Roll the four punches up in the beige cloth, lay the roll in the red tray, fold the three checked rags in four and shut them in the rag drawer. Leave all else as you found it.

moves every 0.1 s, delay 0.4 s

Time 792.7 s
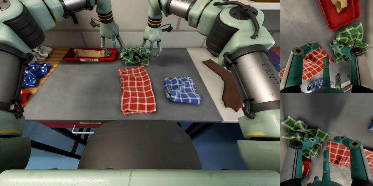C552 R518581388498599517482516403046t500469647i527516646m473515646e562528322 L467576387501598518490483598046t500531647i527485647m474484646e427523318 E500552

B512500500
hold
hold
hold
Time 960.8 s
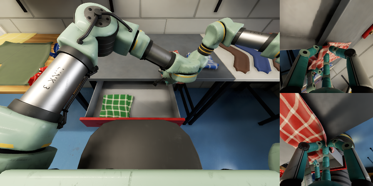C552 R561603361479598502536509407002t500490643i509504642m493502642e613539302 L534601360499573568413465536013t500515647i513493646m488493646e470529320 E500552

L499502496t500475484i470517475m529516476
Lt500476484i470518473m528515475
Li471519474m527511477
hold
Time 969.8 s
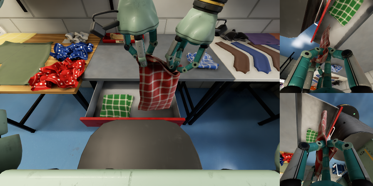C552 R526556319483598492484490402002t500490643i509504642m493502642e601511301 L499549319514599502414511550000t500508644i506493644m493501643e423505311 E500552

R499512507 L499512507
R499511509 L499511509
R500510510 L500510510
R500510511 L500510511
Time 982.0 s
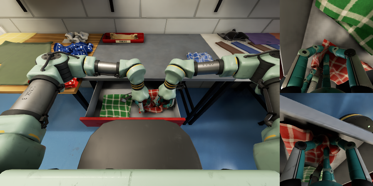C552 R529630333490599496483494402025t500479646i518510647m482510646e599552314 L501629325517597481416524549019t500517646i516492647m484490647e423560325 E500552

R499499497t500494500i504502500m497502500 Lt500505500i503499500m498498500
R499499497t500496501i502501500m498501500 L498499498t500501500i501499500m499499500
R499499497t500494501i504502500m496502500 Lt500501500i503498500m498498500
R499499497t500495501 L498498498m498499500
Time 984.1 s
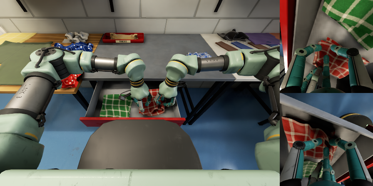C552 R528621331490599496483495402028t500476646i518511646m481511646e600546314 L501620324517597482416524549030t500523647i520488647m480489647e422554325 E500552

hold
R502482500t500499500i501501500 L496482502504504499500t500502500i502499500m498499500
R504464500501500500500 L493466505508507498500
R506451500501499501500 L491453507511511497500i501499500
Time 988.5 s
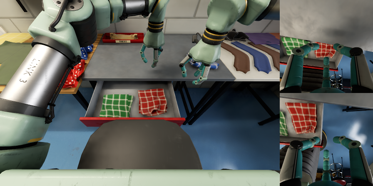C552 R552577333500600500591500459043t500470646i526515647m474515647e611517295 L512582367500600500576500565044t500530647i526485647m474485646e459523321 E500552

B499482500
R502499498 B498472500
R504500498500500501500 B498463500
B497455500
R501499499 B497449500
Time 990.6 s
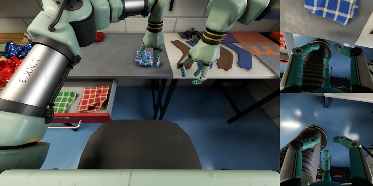C552 R558575331500600500591500458043t500470646i526515647m474515647e616515293 L518580365500600500576501565044t500530647i526485647m474485646e463521319 E500552

B520498501
B530497501
B539496500
B545496500
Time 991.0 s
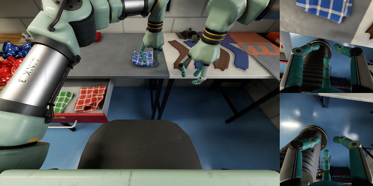C552 R553575334500600500591500459043t500470646i526515647m474515647e612515298 L512580368500600500575500566044t500530647i526485647m474485646e459521323 E500552

L498499499 B549496501
B552495501
B552495501
B550495501
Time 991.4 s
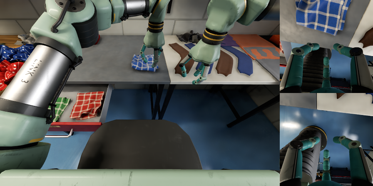C552 R552573335500600500591500458043t500470646i526515647m474515647e611513297 L512578369500600499576501565044t500530647i526485647m474485646e459519323 E500552

B545495501
B539496501
B531497500
B521498500
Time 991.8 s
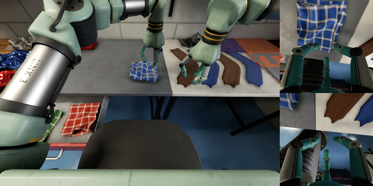C552 R557577337500600500591500458043t500470646i526515647m474515647e616517298 L517582371500600499576501565044t500530647i526485647m474485646e463523326 E500552

B511499500
hold
hold
hold
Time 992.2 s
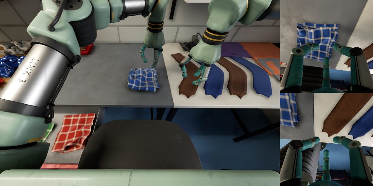C553 R556577331500600500591500458043t500470646i526515647m474515647e615516292 L516582365500600499576501565044t500530647i526485647m474485646e462522319 E500552

hold
hold
L496506502500497500500
R499498498 L494513503500494500500
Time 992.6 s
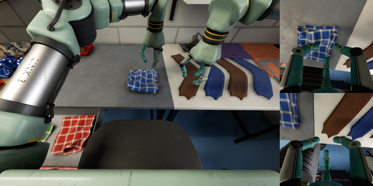C551 R557573331500600500591500457043t500470646i526515647m474515647e616513293 L518578366500600500577500564044t500530647i526485647m474485646e463519321 E500552

L492519505500491500500
L492522505500491500500
L492523505501492500500
L493523504501493500500
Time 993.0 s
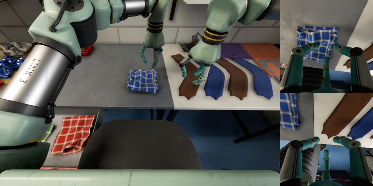C551 R557574332500600500591500457043t500470646i526515647m474515647e616513293 L517580367500600500575501566044t500530647i526485647m474485646e463520322 E500552

L495523503501494499500
L496523502500495499500
L497524501500496500500
L498523500500496500500
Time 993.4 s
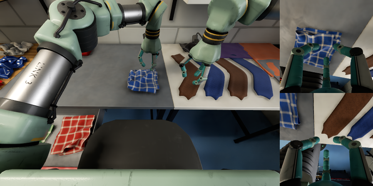C551 R557574332500600500591500457043t500470646i526515647m474515647e616513293 L515588369500600500568500573044t500530647i526485647m474485646e461525324 E500552

L499516500
L499508499
hold
hold
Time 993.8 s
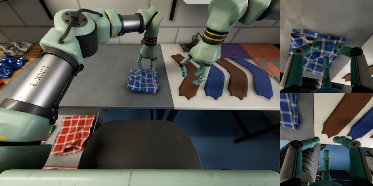C551 R557574332500600500591500457043t500470646i526515647m474515647e616513293 L514596370500600500564500577044t500530647i526485647m474485646e460530325 E500552

hold
hold
L499500499
L499502499
L499504498
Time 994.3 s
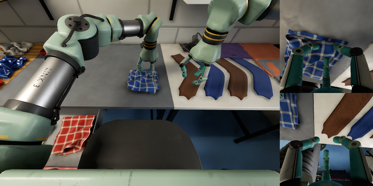C551 R557574332500600500591500457043t500470646i526515647m474515647e616513293 L514599370500600500563500577044t500530647i526485647m474485646e460532325 E500552

L499504498i500500499
hold
Lm499500501
L499503499
L499504499t500498500i498501501m501501501
Lt500493498i493504498m507504498
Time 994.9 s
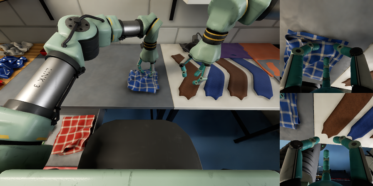C553 R556577329500600500591500458043t500470646i526515647m474515647e615517291 L513602367500600500563500578044t500530647i526485646m474485646e459535322 E500552

Lt500486495i485509494m515509494
L499503499t500483493i481511491m520512491
L499502499t500486495i484509493m517510492
L499501498t500493498i492504498m508505497
L499501498t500499502i500500503m500500502
L499501498t500502503i503497504m497498503
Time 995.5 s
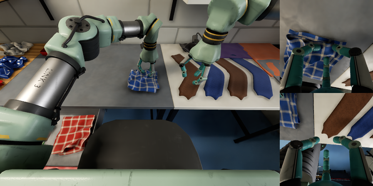C553 R556577330500600500591500458043t500470646i526515647m474515647e615517291 L513603368500600500563500578024t500521644i517490643m483490643e459536322 E500552

L499502498t500503503i504497504m496497504
L499503498t500503503i504497503
L498504498i505497503m496498503
Lt500504503i505497503m496497503
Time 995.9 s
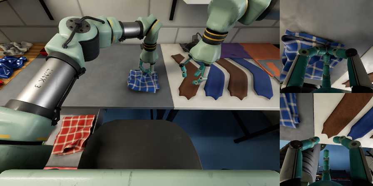C551 R557574332500600500591500458043t500470646i526515647m474515647e616513293 L514600370500600500563500577006t500512642i509495641m491495641e460533325 E500552

Li505497503
L499504498t500506503i506496503m495497503
Lt500509503i508495503m492495503
L499504498t500512503i509494503m490494503
Li510494504m490494504
L499504498t500512503i510494504m490494504
L499504498t500509503i508495504
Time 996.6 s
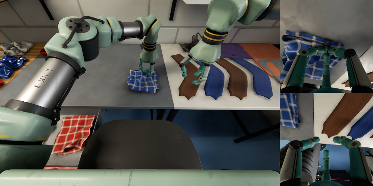C553 R556577330500600500591500458043t500470646i526515647m474515647e615517291 L513603368501600500563499578011t500513644i512493643m488494643e459536322 E500552

L499504498t500506502i506497503m494496503
L499504498t500497500i498501500m502501500
Lt500491497i490505496m509505496
L499503498t500486495i484509492m515509492
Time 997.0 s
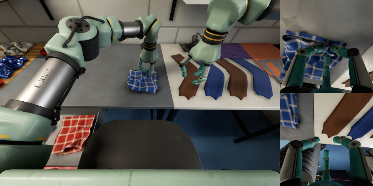C553 R556577330500600500591500458043t500470646i526515647m474515647e615517291 L513603368500600500563499578023t500522645i516491644m484491644e459536322 E500552

Lt500490496i488507494m512507494
L499502498i494504497m507504497
Lt500498500i497501499m505502499
L498502498t500500501i499500500m502500500
L498503498t500501502i500499501m500499501
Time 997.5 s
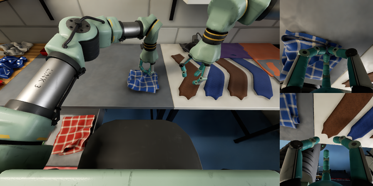C553 R556577330500600500591500458043t500470646i526515647m474515647e615517291 L513604368500600500563500578004t500512642i508497641m491496641e459536322 E500552

Lt500502502i502498502m499498502
Lt500503503i503497503m498498503
Lt500502502i501498502m499499502
Lt500500501i498500500m502500500
Lt500498500i496501499m503501499
Lt500494498i491504496m509504496
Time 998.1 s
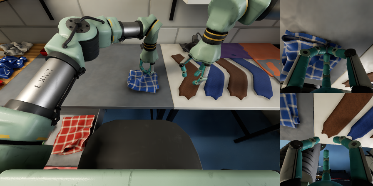C553 R556577329500600500591500458043t500470646i526515647m474515647e615517291 L513603368501600500563499578006t500512643i509496643m491495643e459536322 E500552

Lt500491496i487506493m513507493
Lt500483490i479511484m522512484
Lt500481488i476513481m524513481
L499503498t500480487i475513479m526514479
Lt500480487
L499504498
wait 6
L498503498
hold
hold
R496499501 L497491497
R492499502 L494480496499498501500
R489499504500499500500 L492471496500497501500
R487498505 L490469496500495500500i475513479
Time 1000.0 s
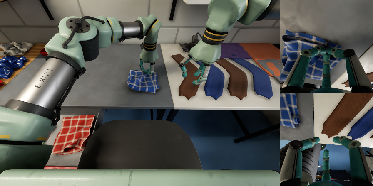C553 R556577330500600500591500458043t500470646i526515647m474515647e615517291 L513603368500600500563500578002t500510643i507497642m492496642e459536322 E500552

R486499507 L488472496500494500500
R485499509500499500500 L486476497500493500500
R484501512 L484479498500491500500
R484502515500498500500 L481481498500489500500
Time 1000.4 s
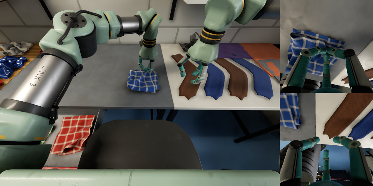C551 R555574333500600500591500458043t500470646i526515647m474515647e614513295 L512593370500600500561500579002t500511643i507497642m492496643e458528325 E500552

R483503517 L478482498500486500500
R482505520 L477483497500484500500
R481506521501499500500 L475484497499482500500
R480506523501498500500 L474486498499481500500
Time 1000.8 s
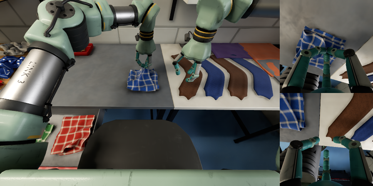C551 R550574337500600500591500459043t500470646i526515647m474515647e609513299 L508586370500600500553500585002t500511643i507497642m492496642e454523324 E500552

R480507523 L473487498500481500500
R480507523 L473490498500482500500
R480507521500499500500 L474491498500483500500
R480507519500499500500 L475492499500483500500
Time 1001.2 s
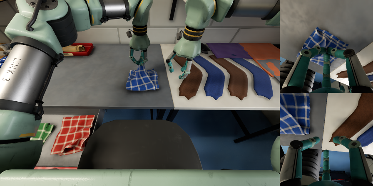C551 R545576344500600500592500461043t500470646i526515647m474515647e603514305 L500581369500600499536501593002t500511643i507497642m492496642e447519323 E500552

R480507518 L476493499500483500500
R481508518501498500500 L477494499500484500500
R481508518 L477495499500484500500
R480508518 L477495499500484501500
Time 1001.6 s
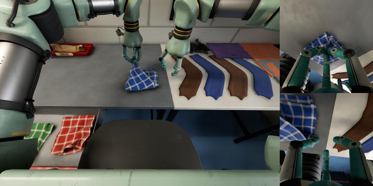C551 R538579352500600499592500462043t500470646i526515647m474515647e595515310 L492579369500600499517501599002t500511643i507497642m492496642e439517322 E500552

R480508518500499500500 L477495499500484501500
R480509517500499500500 L477496499500484500500
R480509517500498500500 L477497499500484500500
R481509515 L478497499500485500500
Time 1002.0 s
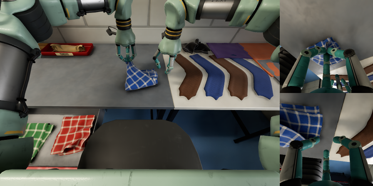C551 R532582358500600500593500463043t500470646i526515647m474515647e588517315 L485577369500600499498501600002t500511643i507497642m492496642e433516321 E500552

R486506511501499500500 L485498499500489500500
hold
L498499498
hold
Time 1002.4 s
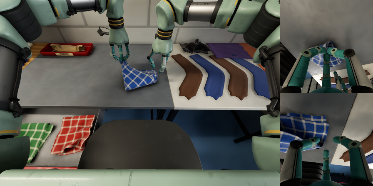C551 R526585364500600499594500465043t500470646i526515647m474515647e579520318 L477576369500600499480501598002t500511643i507497642m492496642e428516319 E500552

hold
hold
hold
hold
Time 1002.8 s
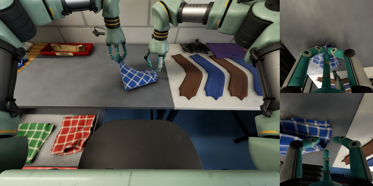C551 R524586366500600500594500465043t500470646i526515647m474515647e577521319 L475576369500600499475501597002t500511643i507497642m492496642e426516319 E500552

R501499499
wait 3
R498506500500499500500
R496514501500498500500
R495521503500497500500
R495523504500497500500
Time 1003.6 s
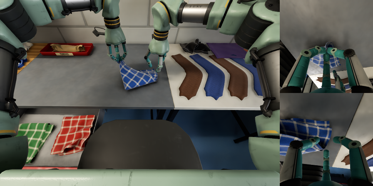C551 R524586366500600500594500465043t500470646i526515647m474515647e577521319 L475576369500600499475501597002t500511643i507497642m492496642e426516319 E500552

R495524503500497500500
R494522503500497500500
R496516501
hold
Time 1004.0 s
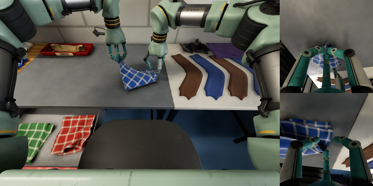C551 R523591367500600500595500467043t500470646i526515647m474515647e576525321 L475576369500600499475501597002t500511643i507497642m492496642e426516319 E500552

hold
R500500499
hold
hold
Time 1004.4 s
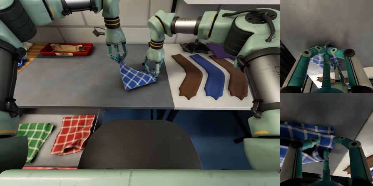C551 R521598368500600499595500470043t500470646i526515647m474515647e574529322 L475576369500600499475501597002t500511643i507497642m492496642e426516319 E500552

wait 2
R500500499
R500502499
R500504499
R500505499
R500505499
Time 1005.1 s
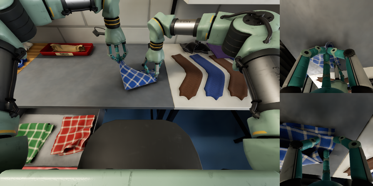C551 R521599368500600500595500470043t500470646i526515647m474515647e574529322 L475576369500600499475501597002t500511643i507497642m492496642e426516319 E500552

hold
hold
Rt500501500i499499500m501499501
Rt500505499i493496498m505496499
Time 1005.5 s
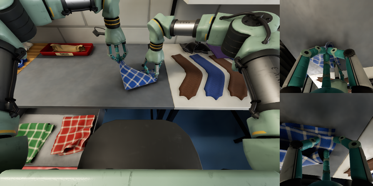C551 R521599368500600499595500470043t500471646i526515647m475515646e574529323 L475576369500600499475501597002t500511643i507497642m492496642e426516319 E500552

R501503499501500500500t500510497i486492495m512492496
Rt500514495i482490492m517490493
Rt500512496i486492493m515491494
R501502499t500507498i493496497m508496497
Rt500502501i499499501m501499501
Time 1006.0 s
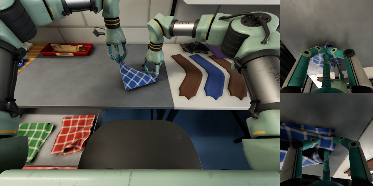C553 R519603366500600499596500471033t500475645i520511645m479513645e572533320 L474579366500600499474501597002t500511643i507497642m492496642e425519316 E500552

R501502499t500500501i502501502m498501502
R501503499t500499502i503501503m497502503
Rt500498502i503502503m497502503
Rt500497502i503502503m496502503
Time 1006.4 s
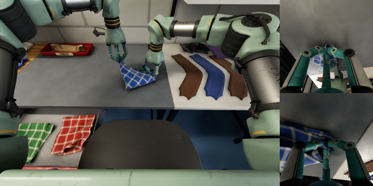C551 R521600368500600500595500470013t500483643i511507642m488507642e574530322 L475576369500600499475501597002t500511643i507497642m492496642e426516319 E500552

R501504498
Rt500498502
Rt500497502i504502502m495503503
Rt500495502i506504502m494503503
Rt500493502i507504502m493504503
R501504498t500493502i507504502m492504503
Rt500492502i507505502m491505503
Rt500495502i505504502m493504503
